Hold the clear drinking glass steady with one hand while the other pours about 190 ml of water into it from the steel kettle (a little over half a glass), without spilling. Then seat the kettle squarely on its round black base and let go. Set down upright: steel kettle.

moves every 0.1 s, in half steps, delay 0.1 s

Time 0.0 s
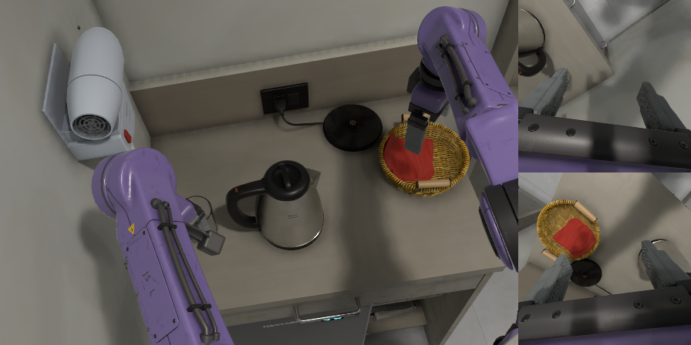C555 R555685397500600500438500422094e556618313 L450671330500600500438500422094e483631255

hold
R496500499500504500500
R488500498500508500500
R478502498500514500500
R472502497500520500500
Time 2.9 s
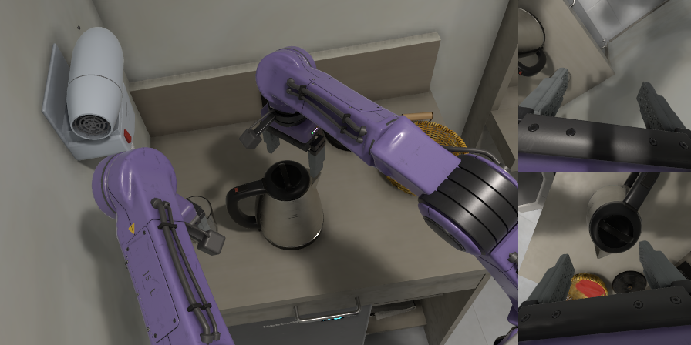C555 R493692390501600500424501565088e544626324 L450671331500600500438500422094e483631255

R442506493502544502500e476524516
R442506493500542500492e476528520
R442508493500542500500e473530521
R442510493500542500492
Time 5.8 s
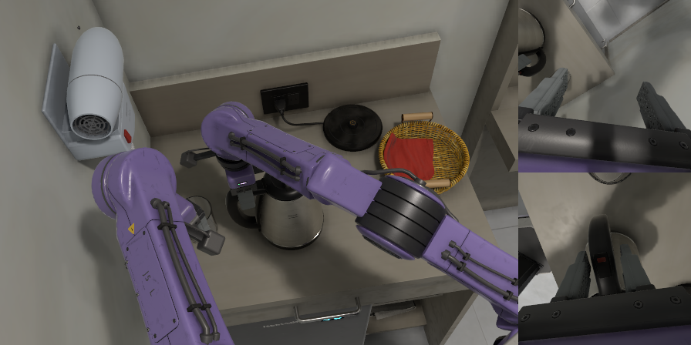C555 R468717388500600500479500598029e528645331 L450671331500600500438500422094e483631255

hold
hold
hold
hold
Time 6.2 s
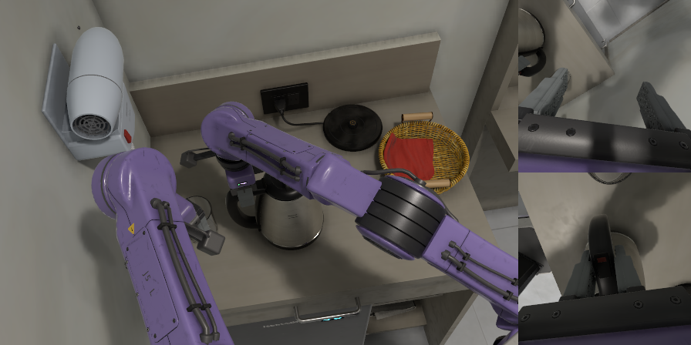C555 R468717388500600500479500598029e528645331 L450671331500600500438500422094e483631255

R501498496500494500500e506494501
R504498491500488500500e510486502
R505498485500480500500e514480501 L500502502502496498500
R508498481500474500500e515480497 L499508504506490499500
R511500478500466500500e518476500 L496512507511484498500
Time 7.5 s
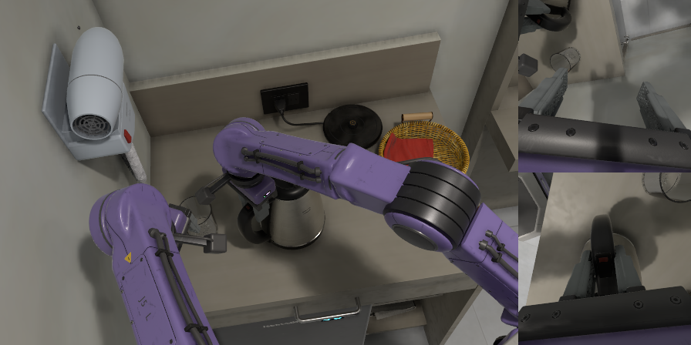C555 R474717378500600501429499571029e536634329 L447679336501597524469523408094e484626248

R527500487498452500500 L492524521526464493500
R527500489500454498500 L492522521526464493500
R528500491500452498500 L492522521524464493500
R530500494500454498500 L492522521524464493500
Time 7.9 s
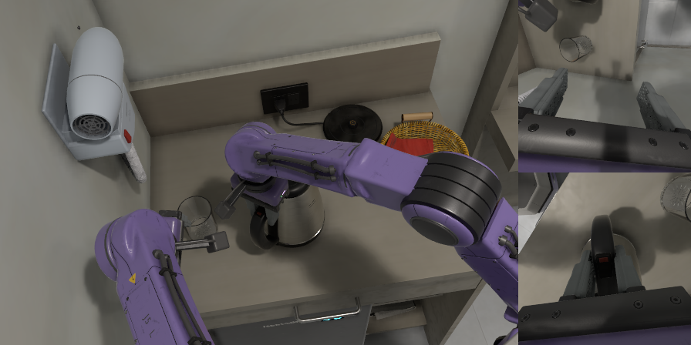C555 R479717375499600500412499547029e541630328 L446684340498592539492539408094e486623245

R531500496498452500500 L492522521524464493500
R533500500498452498500 L492522521526462491500
R532500502500452498500 L494520521526464491500
R531500506500454498500 L494520519526464491500
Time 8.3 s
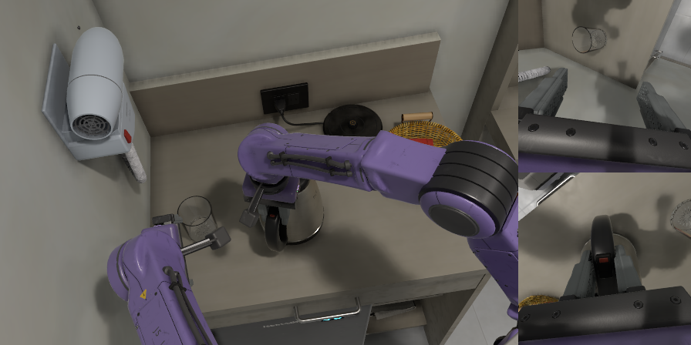C555 R484717374500600500402500520029e546626329 L444688344493585552516552416094e489622244

R531500508500454500500 L494520519524464491500
R530500512500454500500 L494518521525464489500
R530500514500452498500 L494518521525464489500
R531500516500452498500 L494516519527466487500
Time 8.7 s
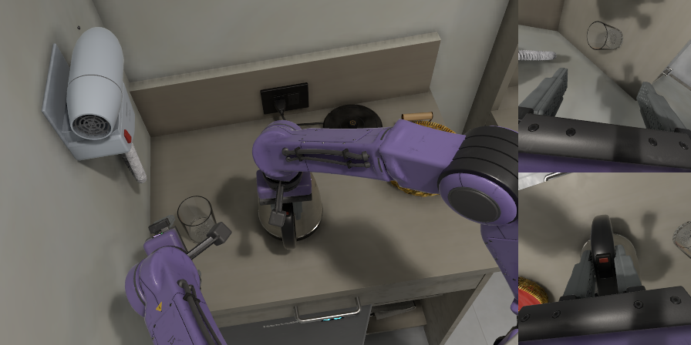C555 R491717376499600500401499488029e553624333 L443692348484576563540564434094e491622245

R529500518500452498500 L494518519527466487500
R529500520500454498500 L496516520525466487500
R528498524500454500500 L498518520525466487500
R527500528500454500500 L498516522525466485500
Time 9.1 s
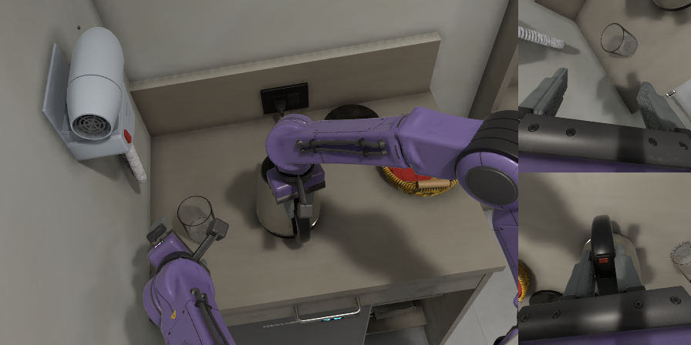C555 R495717379500600500407500463029e557623337 L442695351476568570556568453094e492622246

R525498529500454500500 L498518520527468485500
R522498531500454498500 L498518520528468483500
R520498533500452498500 L500520520528470483500
R519498536500452498500 L500520520528470481500
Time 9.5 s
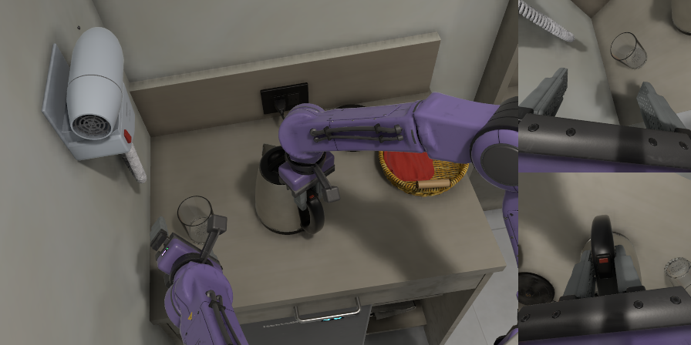C555 R500717384499600500421499439029e562624342 L442698355468558574570568477094e490624248

R519498538500452500500 L502520521528470481500
R517498540500454500500 L502522521529472479500
R515498540502454500500 L504526521529474479500
R510498541502454500500 L504530521531476478500
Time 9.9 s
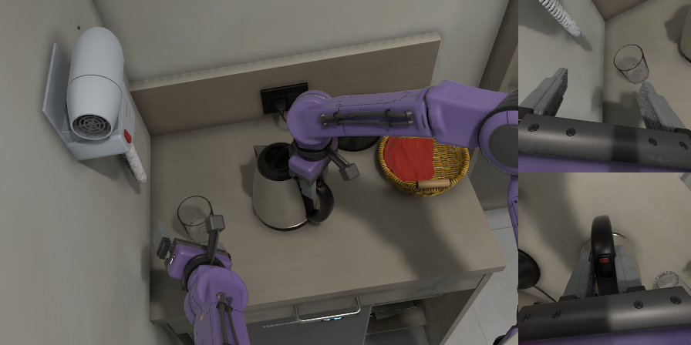C555 R504717392500600499445499416029e568627350 L443702360459549577581558506094e480629250

R508498542502454500500 L504536523531478478500e448546516
R507498546502454500500 L505540525531480476500
R505498546502454500500 L507546526532484474500
R503498547500454500500 L505556525534486472500
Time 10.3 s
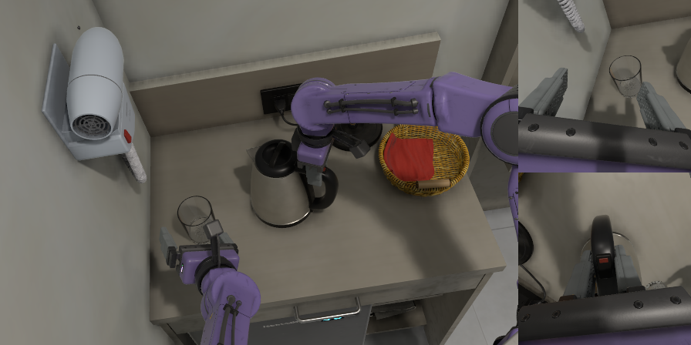C555 R506717399500600500472500404029e570631356 L443709364455540580586542528094e470638253

R499498549500454500500 L505566525534490472500
R497498548502454500500 L505578525536496472500
R493498547502456500500 L506584524536502474500
R492498539502462500500 L502584519531504478500
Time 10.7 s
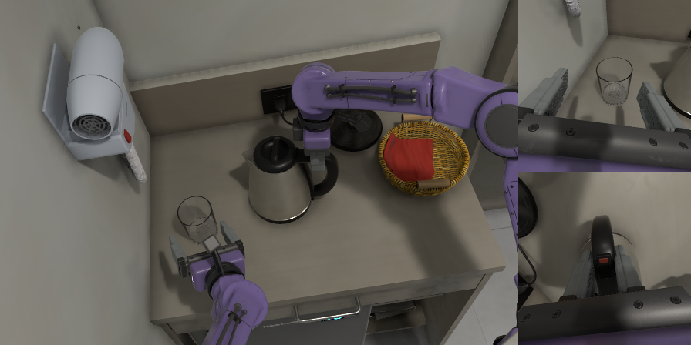C555 R506717407500600499497499400029e571635360 L444720369456532584590522539094e462651256

R491498533502468500500 L501576516526506481500e464602505
R495498526502474500500 L502558513519506485500e479574502
R496498520502480500500 L501540506514506491500
R498498512 L502520502
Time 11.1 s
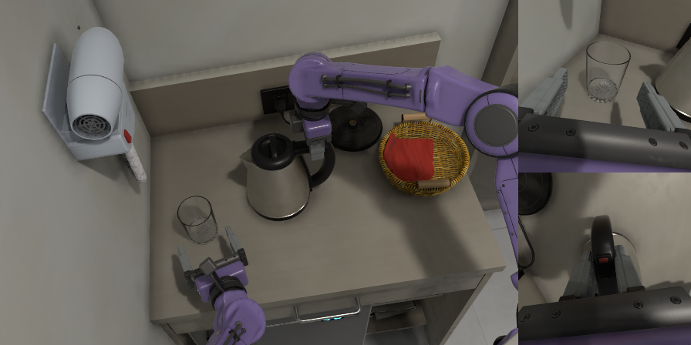C555 R505717414501600499520499402029e569641364 L445735372463522590592502538094e454672257

hold
R498498500500498500500
hold
hold
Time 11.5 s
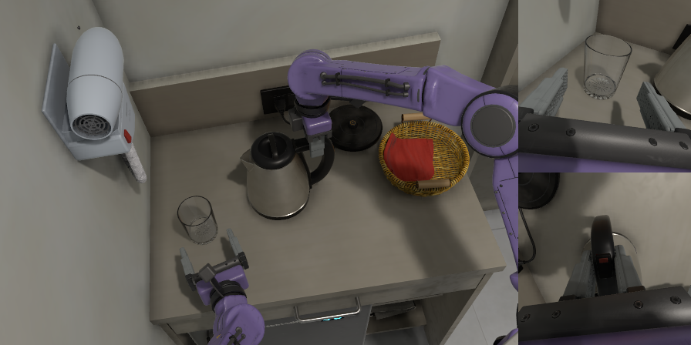C555 R505717416500600500523500403029e568642365 L445736373464521591593500537094e453673257

R498498498500500500523
hold
hold
hold
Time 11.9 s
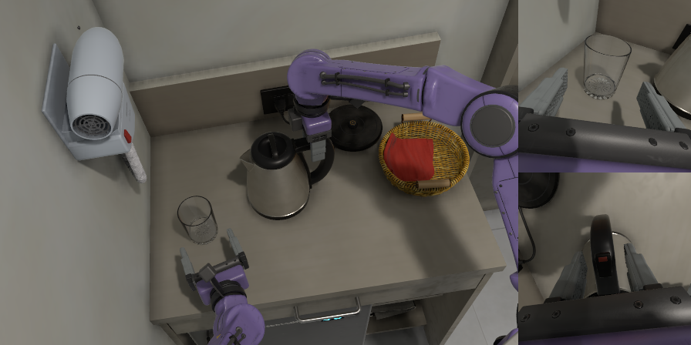C555 R505717415500600500523500403052e568641365 L445736373464521591593500537094e453673257

hold
R500490500
R500478500
R500452500
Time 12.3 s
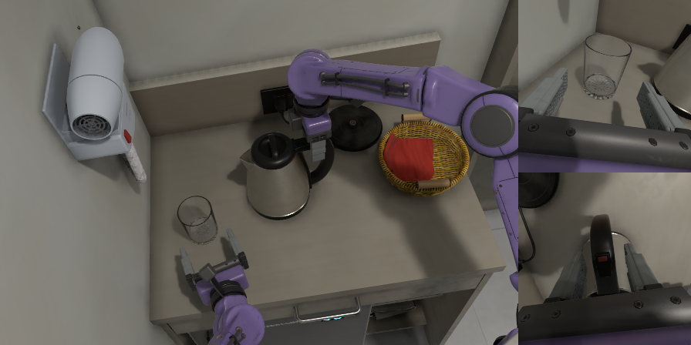C555 R505716415500600500523500403052e568641364 L445736373464521591593500537094e453673257

R502436500502498500500
R513440496507490493500
R526460493516482483500
R535478491521478476500
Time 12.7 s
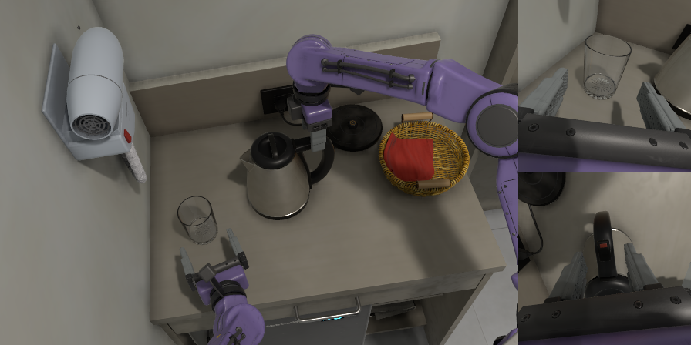C555 R505707415501600501525501403052e569638362 L445736373464521591593500537094e453673257

R535488487523476476500 L498500500
R532494484525474476500
R528496481527474477500
R525500478529474477500
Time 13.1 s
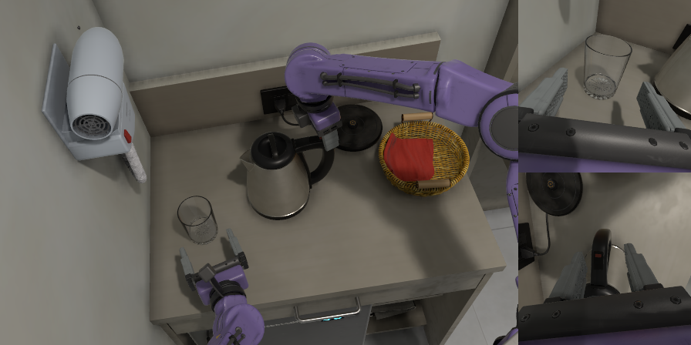C555 R511704413514598516540510409052e571632357 L445736373464521591593500537094e453673257

R521502476529474479505
R517506475530474482500
R513510474530474483509e501474464
R509514473532474484500e497476463
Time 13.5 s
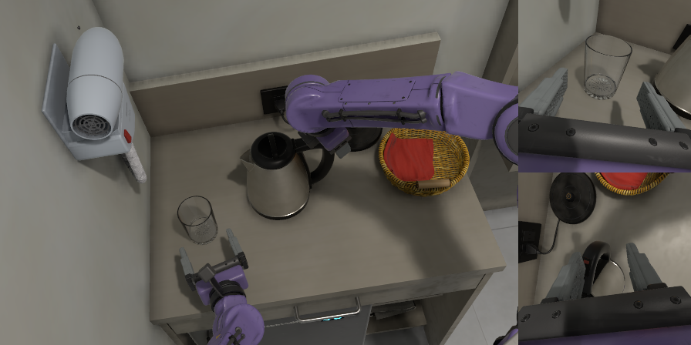C555 R515704409523590537556519419057e571626350 L445736373464521591593500537094e453673257

R505518474531474486500
R503522476533474488500
R500524480535474491500
R497526483534474492500
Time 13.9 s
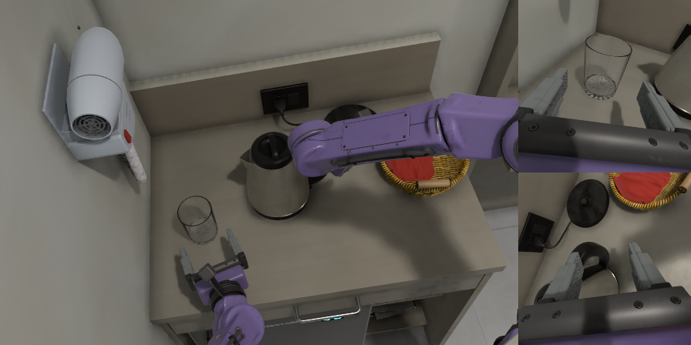C555 R517707404523578558570528435062e570622343 L445736373464521591593500537094e453673257

R496528487534474494500
R496532491535474499500
R495536497535474501500
R491536504535474501500e437514467
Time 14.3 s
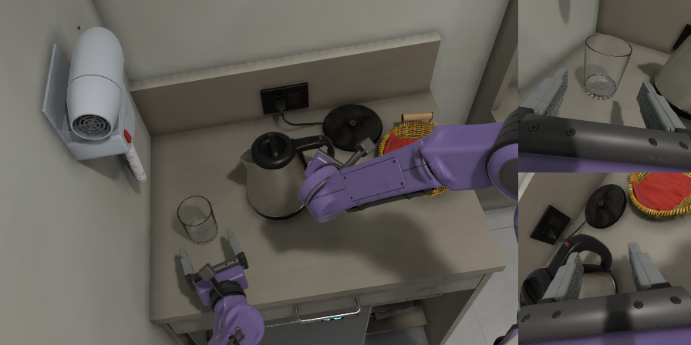C555 R516713402514562577581537455062e562620334 L445736373464521591593500537094e453673257

R492538511534474503500e433524479
R492538521534474505500e433534491
R493538527533474509500
R492534531529476508500
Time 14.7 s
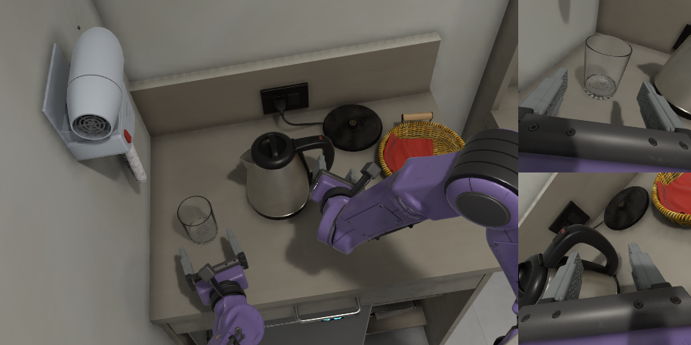C555 R515720404500544590586546477062e550624329 L445736372464521591593500537094e453673257

R492528529525480509500
R495520524517486507500
R497512516511490504500
hold
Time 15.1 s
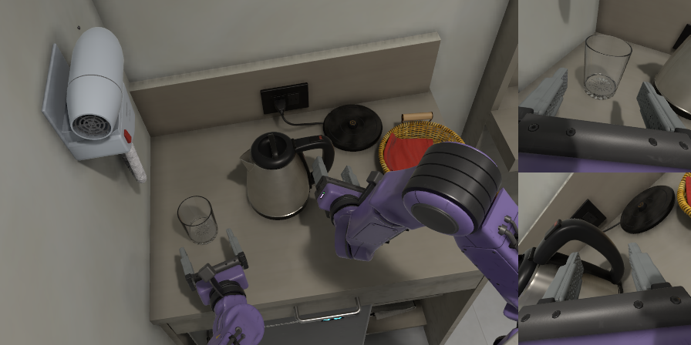C555 R514725410486528595585552497062e540632333 L445736373464521591593500537094e453673257

R499500504
hold
hold
hold
R501502506
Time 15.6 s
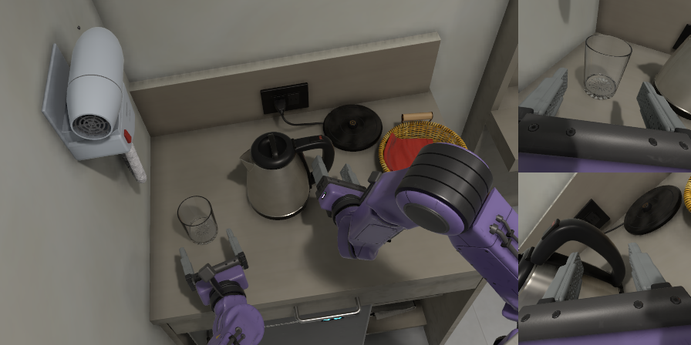C555 R513726410484526595585552500062e540633334 L445736373464521591593500537094e453673257

R499504516
R496508532
R491512543
R490514551
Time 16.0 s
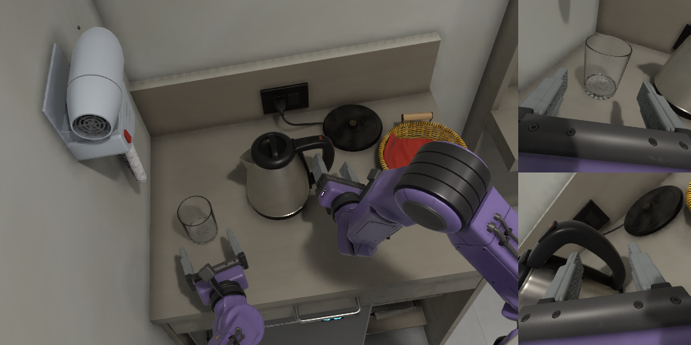C555 R513727414484526595585552500062e540635337 L445736372464521591593500537094e453673257

R492514549
R494510540
R497506528
hold
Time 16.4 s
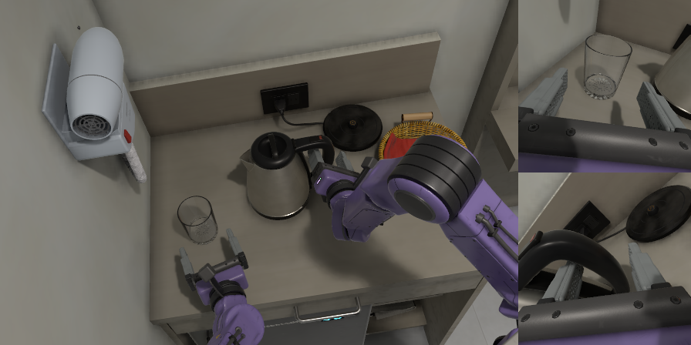C555 R512729422485526595585552499062e539638341 L445736373464521591593500537094e453673257

hold
R500500500
R500500500500500500460
R500500500500500500460
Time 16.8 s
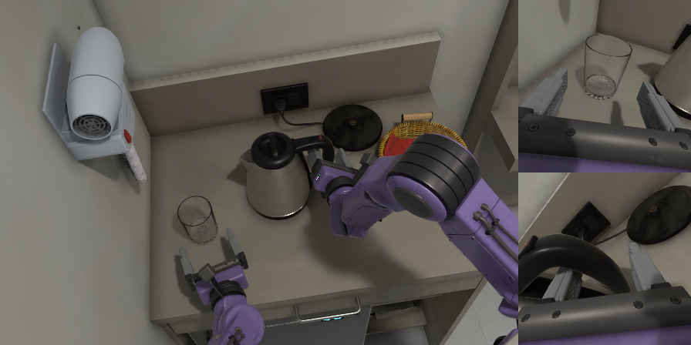C555 R511729424484526595585552500062e539639342 L445736373464521591593500537094e453673257

R500500500500500500460
R500500500500500502490
R500500500501500504490
R500500500501500504490
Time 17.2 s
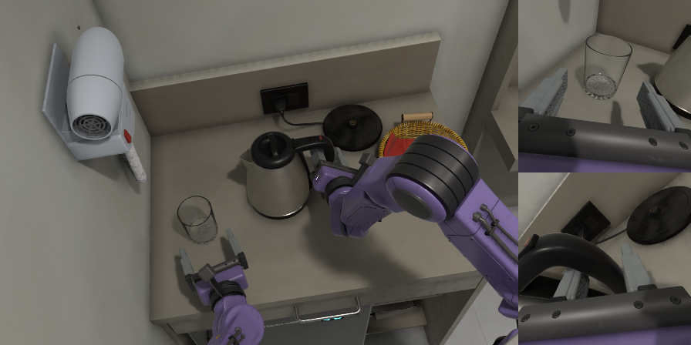C555 R511729424484526595586551500044e539639341 L445736372464521591593500537094e453673257

hold
R500496500
R500492500
R500482500
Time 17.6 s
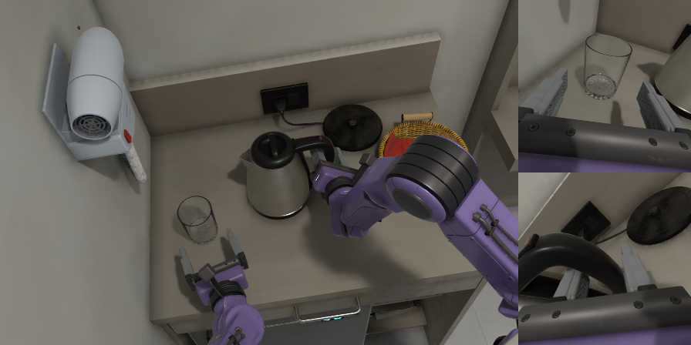C555 R511729423484526595586551500044e539639341 L445736373464521591593500537094e453673257

R500470502
R499458506
R496452509
R496450509
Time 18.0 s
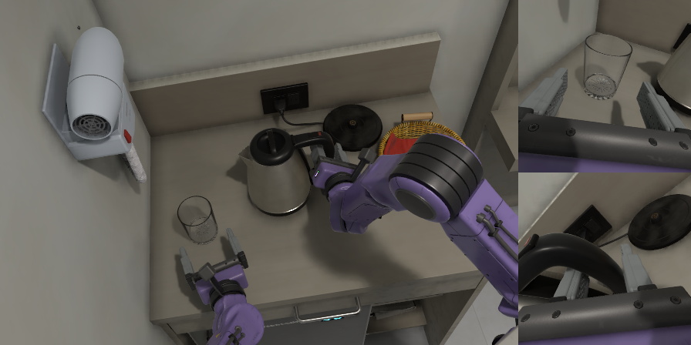C555 R511725425485526595587549500044e541636339 L445737373464521591593500537094e453673257

R498456512
R498466510
R499478506
hold
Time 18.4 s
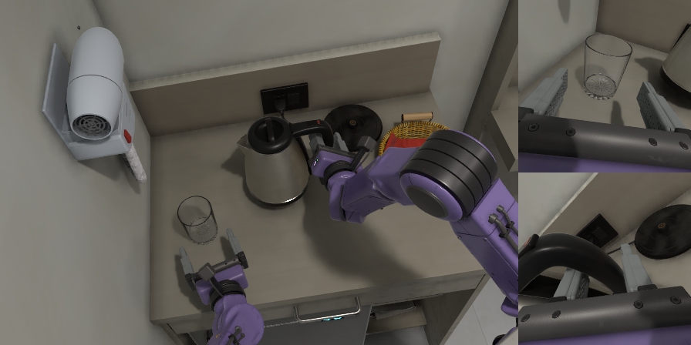C555 R511720427485526595587549500044e543633338 L445737373464521591593500537094e453673257

hold
hold
hold
R499490496
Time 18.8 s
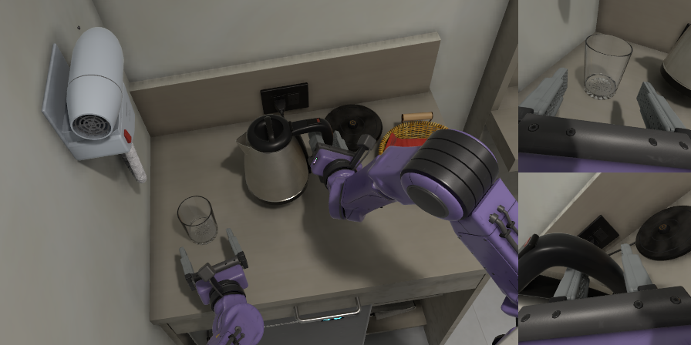C555 R511719427485526595587549500044e543633338 L444737373464521591593500537094e453673257

R499488494
hold
R501490494
hold
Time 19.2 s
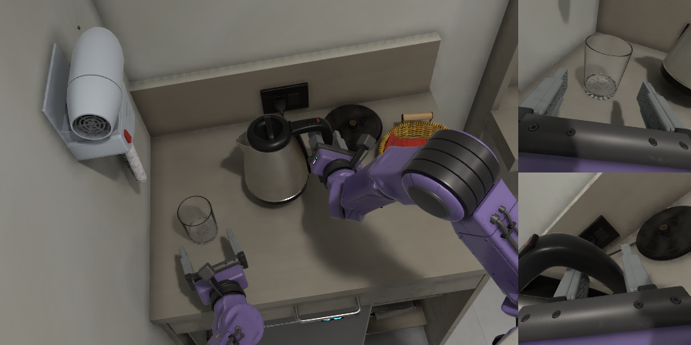C555 R511719427485526595587549500044e543633338 L444737373464521591593500537094e453673257

hold
R499490494498500508500
R495488493499496504500e513494507
R490482488501492504500
